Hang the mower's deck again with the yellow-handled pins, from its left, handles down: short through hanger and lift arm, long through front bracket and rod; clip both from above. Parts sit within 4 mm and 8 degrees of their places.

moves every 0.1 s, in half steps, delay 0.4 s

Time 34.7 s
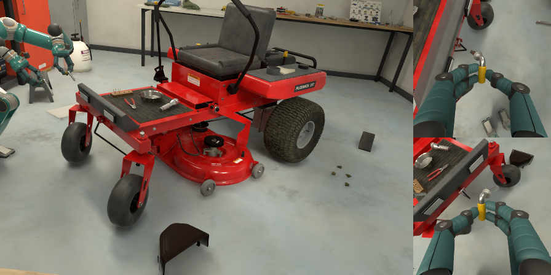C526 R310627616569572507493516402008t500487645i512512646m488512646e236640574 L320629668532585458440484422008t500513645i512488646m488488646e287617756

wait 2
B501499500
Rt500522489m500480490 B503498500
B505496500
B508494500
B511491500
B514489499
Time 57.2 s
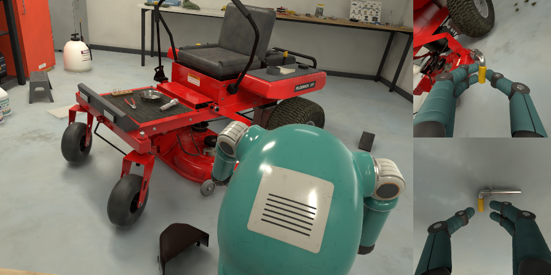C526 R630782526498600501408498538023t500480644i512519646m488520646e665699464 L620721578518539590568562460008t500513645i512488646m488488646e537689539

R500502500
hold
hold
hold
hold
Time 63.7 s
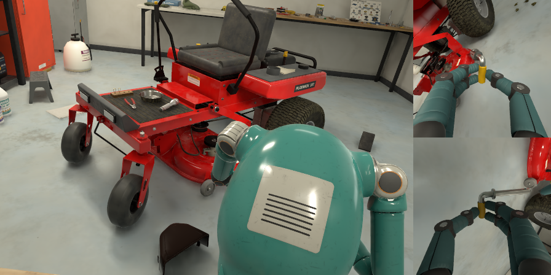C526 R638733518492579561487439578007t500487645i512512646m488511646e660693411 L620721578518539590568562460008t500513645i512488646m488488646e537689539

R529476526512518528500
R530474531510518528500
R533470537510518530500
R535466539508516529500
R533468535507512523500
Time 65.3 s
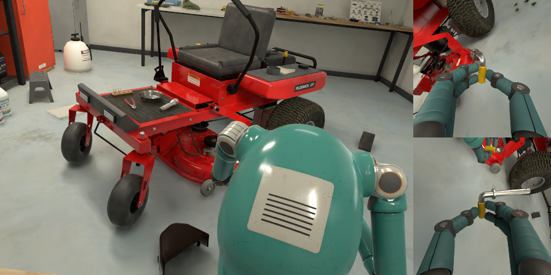C526 R653719534483557580547433558007t500487645i512512646m488511646e664693412 L620721578518539590568562460008t500513645i512488646m488488646e537689539

B538494513
B544494515
Rm500484492 B549494517
B554493518
B559492520
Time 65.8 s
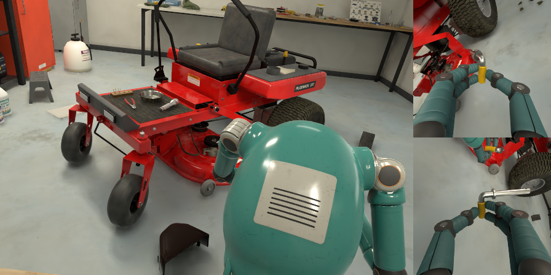C526 R656719545481557580546433559007t500487645i512512646m488511646e670693424 L621721589515539591569561462008t500513645i512488646m488488646e539689547

B563492521
B566492522
B568492523
B570491524
B570491524
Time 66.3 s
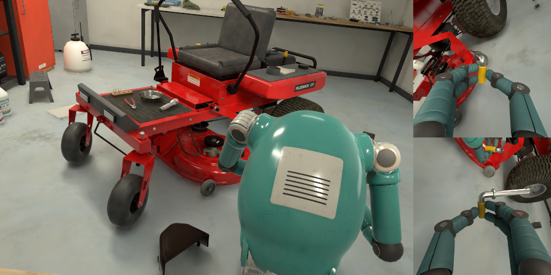C526 R662719575476557578542433562007t500487645i512512646m488511646e684693455 L625721616509539591571562466008t500513645i512488646m488488646e545689569

B571491524
B570492524
B568492523
B566492523
B563492521
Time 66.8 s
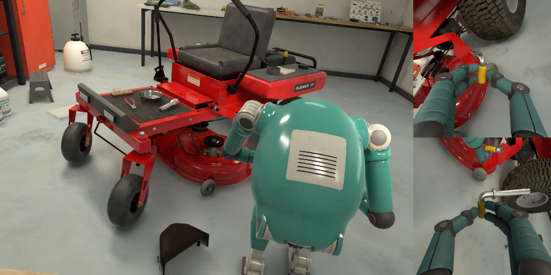C526 R667719615469557576536433565007t500487645i512512646m488510646e699693498 L626721653501540592574562473008t500513645i512488646m488488646e551689599

B560492520
B555493519
B550493518
B545494515
B539495513
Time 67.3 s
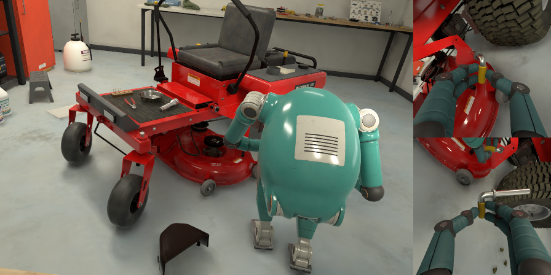C526 R668719655462557573530433568007t500487645i512512646m488510646e711693541 L624721689493540592576561479008t500513645i512488646m488488646e554689629

B532496511
B526496509
B519497507
B512498504
hold
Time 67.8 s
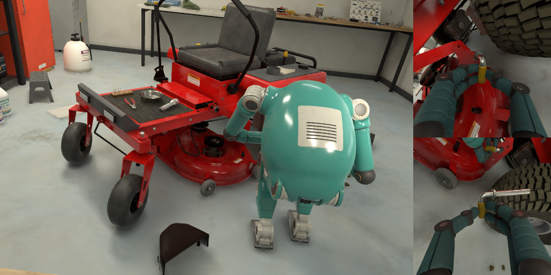C526 R667719684458557570526433570007t500487645i512512646m488510646e716693573 L621721715487540591577561484008t500513645i512488646m488488646e555689651

hold
hold
hold
hold
L492506519503492504500
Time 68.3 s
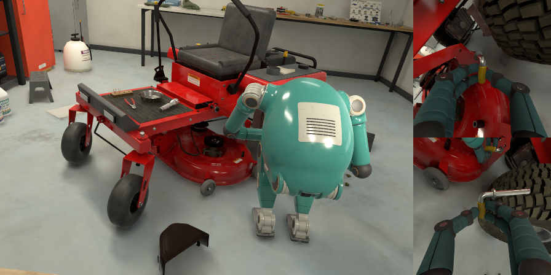C526 R666719694456557569524433571007t500487645i512512646m488510646e718693584 L619721724485540591578562486008t500513645i512488646m488488646e555689659

L484512539504484505500
L480514546505482507500
L478516545505482507500
L478514549506482506500e532494520
L475514550505482507500e532490522
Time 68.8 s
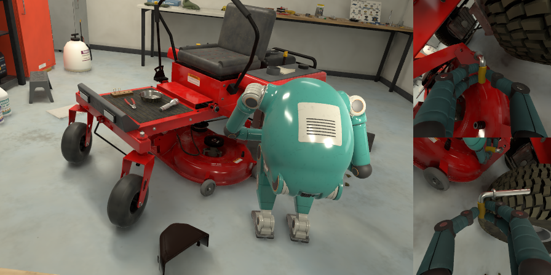C526 R666719694456557569524433570007t500487645i512512646m488510646e718693584 L618722727481538590577563490008t500513645i512488646m488488646e556689659

L476510540504488505500e519492515
L480504528502494501500
L484500521
L488500514
hold
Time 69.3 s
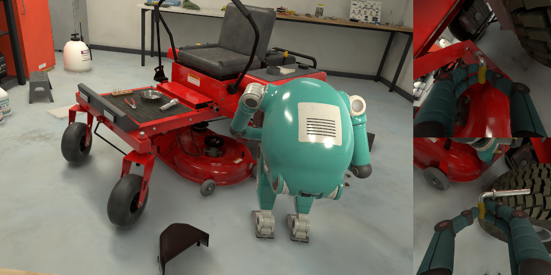C526 R666719694456557569524433570007t500487645i512512646m488510646e718693584 L611726740463532587573568506008t500513645i512488646m488488646e565688663

L499500502
hold
hold
hold
hold
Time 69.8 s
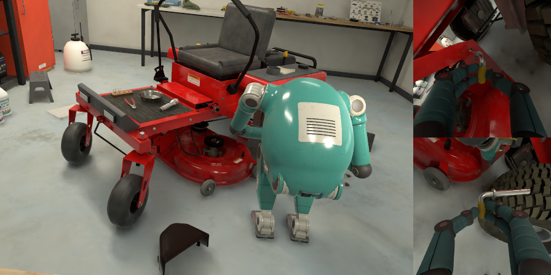C526 R666719694456557569524433570007t500487645i512512646m488510646e718693584 L608726744462531587573568507008t500513645i512488646m488488646e565687664

hold
L499500502
L494500506499500502500
L493502510
L493502508499500502500
L493500508
L493500508
L493500508
L493500508
L493500508
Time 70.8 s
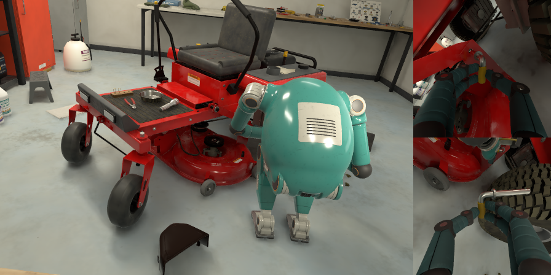C526 R666719694456557569524433570007t500487645i512512646m488510646e718693584 L607727745462532587572569507008t500513645i512488646m488488646e564687665

L493500508
L493500508
L492500507
L493500508
L493500508
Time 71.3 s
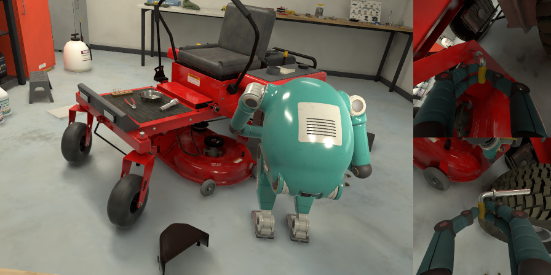C526 R666719694456557569524433570007t500487645i512512646m488510646e718693584 L605727748462532587572569507008t500513645i512488646m488488646e564686665

L493498510
L491498509
L491500509
L493500508
L493500508
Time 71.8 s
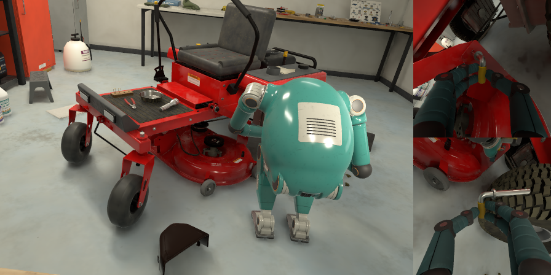C526 R666719694456557569524433570007t500487645i512512646m488510646e718693584 L603727750462532587572569507008t500513645i512488646m488488646e563686666

L491500509
L491500509
L493498508
L493498508e495494509
L493500510
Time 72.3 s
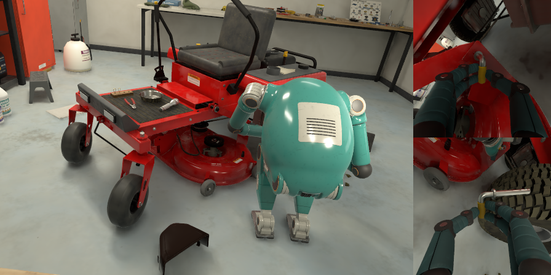C526 R666719694456557569524433570007t500487645i512512646m488510646e718693584 L601727752462532587572569507008t500513645i512488646m488488646e562685667

L494500506
hold
hold
L500500500
hold
